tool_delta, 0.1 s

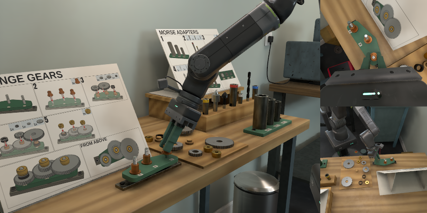R 18 308 834, -44 89 -15, -33 0 94, 18. Camera 365, 0 23 97, 100 0 0

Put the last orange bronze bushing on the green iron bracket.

R498500504500500500489
